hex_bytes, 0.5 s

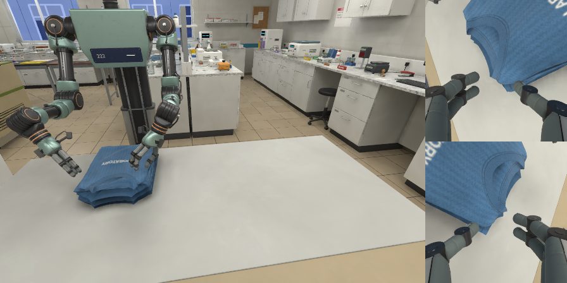R -525 467 629, 54 83 -14, 58 -49 -65, 50, tips 0 -34 145, 12 32 146, -12 33 146. L -283 466 666, -48 83 -28, 38 49 79, 49, tips 0 34 145, 12 -32 146, -12 -33 146. Base. Camera 1412, -1 48 88, 100 1 0

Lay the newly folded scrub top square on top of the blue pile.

7A17E08656CF8585529A48008008008008008008008008007B382487694C84DAB99AC800800800800800800800800800800800800
